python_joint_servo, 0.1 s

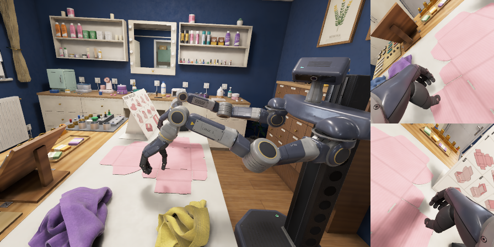R joints 11 95 -60 25 58 -78 11, 734 -192 866, -14 0 -99, 99 1 -14, 36, tips 15 22 124, 21 72 125, 4 72 125, -12 73 122, -28 75 109. L joints 13 93 -54 28 53 -80 11, 730 213 865, -14 0 -99, -99 -1 14, 36, tips 15 -21 125, 21 -72 125, 4 -72 126, -12 -73 122, -28 -75 109. Torso joints 360. Base. Camera 625 804 1251, 0 -95 -32, -100 -1 5
right.servo_j([0.189, 1.651, -1.039, 0.439, 1.019, -1.360, 0.189])
right.gripper.move(0.036)
right.move_thumb(0.015, 0.022, 0.124)
right.move_index(0.021, 0.072, 0.125)
right.move_middle(0.004, 0.072, 0.125)
right.move_ring(-0.012, 0.073, 0.122)
right.move_little(-0.028, 0.075, 0.109)
left.servo_j([0.229, 1.621, -0.945, 0.484, 0.926, -1.394, 0.187])
left.gripper.move(0.036)
left.move_thumb(0.015, -0.021, 0.125)
left.move_index(0.021, -0.072, 0.125)
left.move_middle(0.004, -0.072, 0.126)
left.move_ring(-0.012, -0.073, 0.122)
left.move_little(-0.028, -0.075, 0.109)
torso.move(0.360)
base.move(0.000, 0.000, 0.000)

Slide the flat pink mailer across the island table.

right.servo_j([0.200, 1.632, -1.041, 0.462, 1.014, -1.354, 0.198])
right.move_little(-0.027, 0.076, 0.109)
left.servo_j([0.236, 1.602, -0.947, 0.505, 0.921, -1.389, 0.197])
left.move_index(0.021, -0.073, 0.125)
left.move_little(-0.027, -0.076, 0.109)
